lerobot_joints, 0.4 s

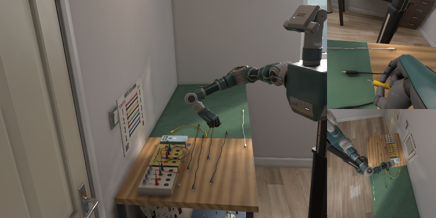R joints -6 78 -11 78 100 -107 -123, 250 -520 69, -27 -15 -95, -48 88 0, 0, tips 18 35 106, 19 56 108, 6 44 65, -10 42 58, -21 41 52. Torso joints 796. Base. Camera 1047 1066 851, -28 -90 -34, -94 32 -8
{"j1.pos": -6.3, "j2.pos": 78.1, "j3.pos": -10.8, "j4.pos": 77.7, "j5.pos": 100.4, "j6.pos": -106.7, "j7.pos": -123.3, "grip.pos": 0, "thumb_x.pos": 18.0, "thumb_y.pos": 34.6, "thumb_z.pos": 106.1, "index_x.pos": 19.1, "index_y.pos": 55.7, "index_z.pos": 107.9, "middle_x.pos": 6.3, "middle_y.pos": 44.2, "middle_z.pos": 64.7, "ring_x.pos": -9.9, "ring_y.pos": 42.0, "ring_z.pos": 58.2, "little_x.pos": -21.3, "little_y.pos": 40.9, "little_z.pos": 52.3, "t1.pos": 795.7, "forward.pos": 0.0, "left.pos": 0.0, "turn_left.pos": 0.0}

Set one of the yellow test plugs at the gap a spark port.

{"j1.pos": -7.3, "j2.pos": 77.3, "j3.pos": -4.3, "j4.pos": 80.4, "j5.pos": 109.2, "j6.pos": -98.6, "j7.pos": -115.4, "grip.pos": 0, "thumb_x.pos": 18.8, "thumb_y.pos": 37.7, "thumb_z.pos": 105.0, "index_x.pos": 18.9, "index_y.pos": 52.3, "index_z.pos": 106.4, "middle_x.pos": 6.3, "middle_y.pos": 44.2, "middle_z.pos": 64.8, "ring_x.pos": -10.0, "ring_y.pos": 42.1, "ring_z.pos": 58.3, "little_x.pos": -20.9, "little_y.pos": 40.9, "little_z.pos": 52.3, "t1.pos": 795.7, "forward.pos": 0.0, "left.pos": -0.1, "turn_left.pos": 0.0}
